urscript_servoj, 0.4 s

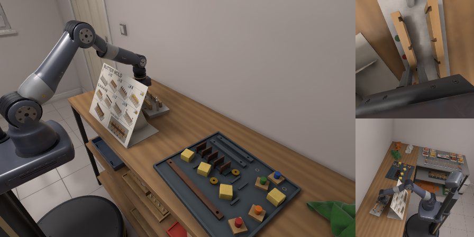R joints -8 59 59 0 62 109, 635 84 56, 0 0 -100, 98 -19 0, 16. Torso joints 575. Base. Camera 68 -869 649, 55 61 -57, 74 -67 0
servoj([-0.1430, 1.0276, 1.0321, 0.0035, 1.0769, 1.9015])
rq_move(218)
set_torso([0.575])
set_base([0.000, 0.000, 0.0000])

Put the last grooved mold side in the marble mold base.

servoj([-0.1456, 1.0472, 1.0294, -0.0037, 1.0649, 1.9076])
rq_move(235)
set_base([0.000, 0.000, -0.0001])
